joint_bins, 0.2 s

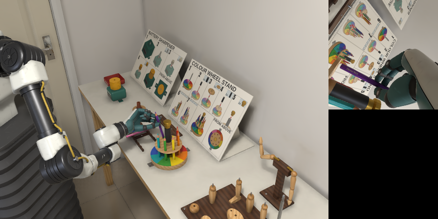R joints -34 32 98 -94 -45 46, 324 -459 962, 37 -93 -3, 93 37 7, 7, tips 15 36 124, 24 58 126, 7 57 126, -10 41 63, -21 40 57. Torso joints 451. Base. Camera -662 -943 1746, 76 35 -55, 38 -92 -5

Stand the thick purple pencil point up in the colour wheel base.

130 126 126 125 129 126 10 128 128 128 128 128 128 128 128 128 128 128 128 128 128 128 128 128 128 128
